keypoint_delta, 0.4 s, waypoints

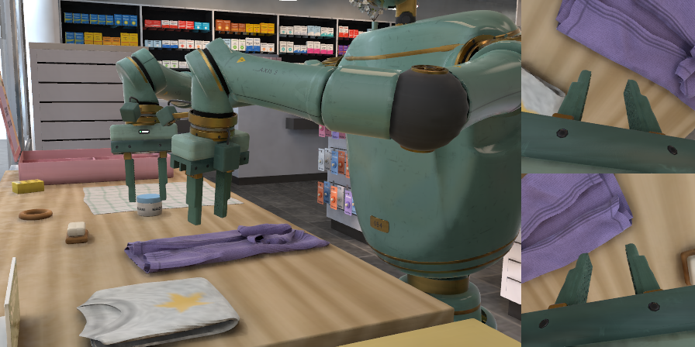R -195 173 883, 6 98 -18, -98 2 -21, 40. L -78 176 761, -8 98 16, 70 -6 71, 40. Base. Camera 267, 0 15 99, 100 -1 0

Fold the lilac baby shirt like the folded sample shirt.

R488504489497501509517496480 L449505478503500497491496526 B500500500
